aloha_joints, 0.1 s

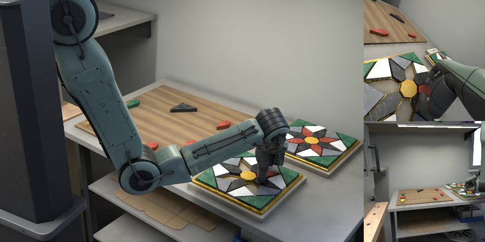R joints 48 12 97 31 -89 -53, 502 -303 31, 0 0 -100, 99 17 0, 15, tips 22 32 129, 23 78 131, 8 54 76, -13 52 68. Torso joints 735. Base. Camera -633 -633 821, 78 41 -47, 47 -88 1
[0.845, 0.218, 1.701, 0.535, -1.545, -0.926, 0.13, 0.022, 0.032, 0.129, 0.023, 0.078, 0.131, 0.008, 0.054, 0.076, -0.013, 0.052, 0.068, 0.735, 0.000, 0.000, 0.000]

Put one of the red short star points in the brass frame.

[0.844, 0.217, 1.700, 0.533, -1.544, -0.926, 0.14, 0.022, 0.031, 0.129, 0.023, 0.079, 0.131, 0.008, 0.054, 0.076, -0.013, 0.052, 0.068, 0.735, 0.000, 0.000, 0.000]
